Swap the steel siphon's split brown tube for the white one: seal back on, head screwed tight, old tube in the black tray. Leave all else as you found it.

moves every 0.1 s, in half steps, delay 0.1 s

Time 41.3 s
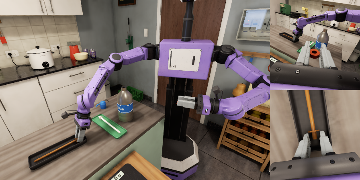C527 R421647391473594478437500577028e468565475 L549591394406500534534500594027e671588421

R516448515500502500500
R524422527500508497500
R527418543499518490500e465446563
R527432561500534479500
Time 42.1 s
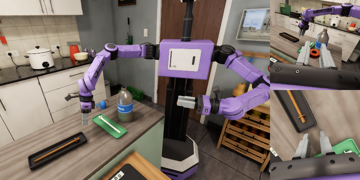C527 R428630408485598484470511595028e458552495 L549591394406500534534500594027e671588421

R516496582500566460500
R515498580500566460500
R515500580501564462500
R513502579500564460500
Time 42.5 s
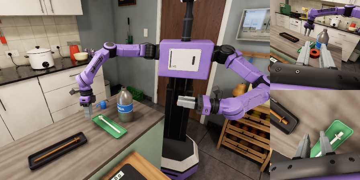C527 R430629420500599486507514599028e455552504 L549591394406500534534500594027e671588421

R513504579500566460500
R515510578498566462500
R513514576500564463500
R511516567499556466500
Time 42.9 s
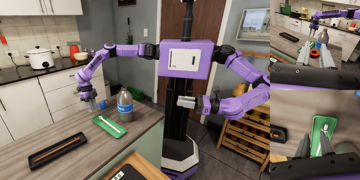C527 R433630434516597481547509588028e453555518 L549591394406500534534500594027e671588421

R509514553499546472500
R506510534500528482500
hold
hold
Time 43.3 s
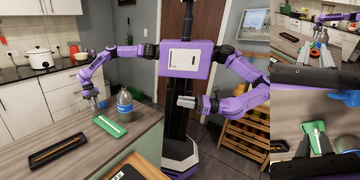C527 R434633443526593475568501573028e454560530 L549591394406500534534500594027e671588421

hold
R506520495501500502496
R512540489
R518558484
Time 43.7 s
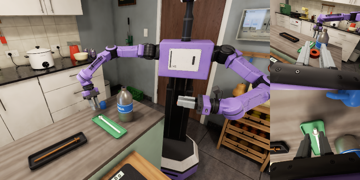C527 R435634442526593475569500573024e454561530 L549591394406500534534500594027e671588421

R518562481
R517556486
R514544488
R509526495
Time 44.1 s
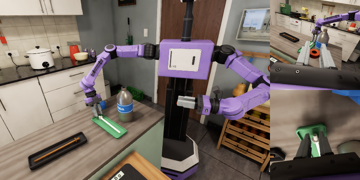C527 R438646439526594476569500573024e453559523 L549591394406500534534499594027e671588421

hold
hold
R500500500500500500476
hold
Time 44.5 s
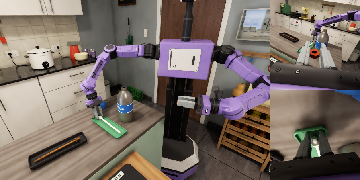C527 R439647439525594476569500573024e453559522 L549591394406500534534500594027e671588421

hold
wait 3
R500470500
R502438499502502499500
R507402496505506496500
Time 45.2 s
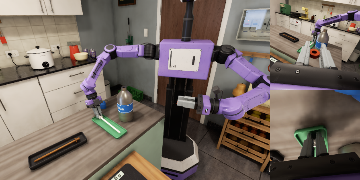C527 R438645439525594476569500573011e453559524 L549591394406500534534499594027e671588421

R519384494512512492500
R538376488524526485500
R556376482534540478500e496476474
R571384478543550473500
